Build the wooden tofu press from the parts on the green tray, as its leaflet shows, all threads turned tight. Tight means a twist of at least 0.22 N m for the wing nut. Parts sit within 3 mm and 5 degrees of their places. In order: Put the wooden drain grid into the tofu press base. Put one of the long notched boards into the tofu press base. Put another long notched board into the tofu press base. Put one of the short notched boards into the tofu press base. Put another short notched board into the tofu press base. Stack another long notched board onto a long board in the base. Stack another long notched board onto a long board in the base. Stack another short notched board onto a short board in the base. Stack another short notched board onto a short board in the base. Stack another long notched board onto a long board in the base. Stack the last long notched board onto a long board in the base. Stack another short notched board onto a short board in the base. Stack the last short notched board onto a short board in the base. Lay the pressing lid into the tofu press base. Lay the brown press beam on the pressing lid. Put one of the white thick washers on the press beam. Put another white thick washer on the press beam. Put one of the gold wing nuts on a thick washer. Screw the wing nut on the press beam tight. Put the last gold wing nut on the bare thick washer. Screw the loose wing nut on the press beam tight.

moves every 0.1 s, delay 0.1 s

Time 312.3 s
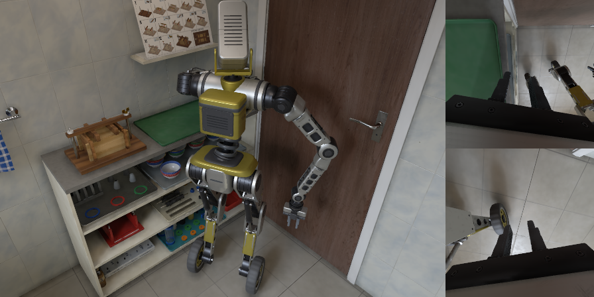C533 R590822556500600500591500459030e613699553 L534713681500600501543501410036e462667677

R500500501 L499500501
hold
hold
hold
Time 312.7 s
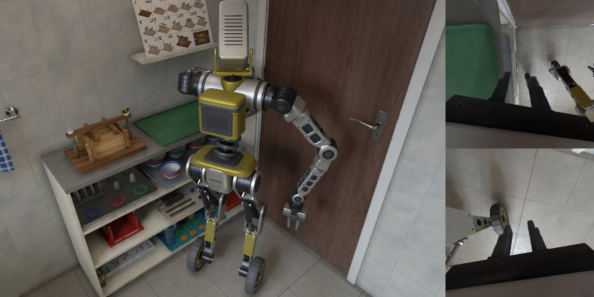C533 R590822555500600500591500458030e613699551 L535713680500600501541501409036e464667677

L496501508
L492503517500499500500
L487505527500498500500
L483506535500497500500
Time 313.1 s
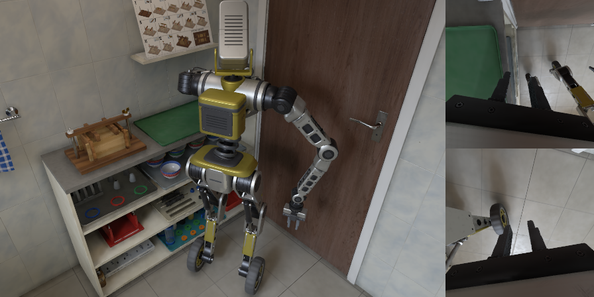C533 R590822555500600500591500458030e613699551 L534713684500600501542501409036e462667678

L480507541500496500500
L478507544500496500500
L478507546500497500500
L479507546500497500500
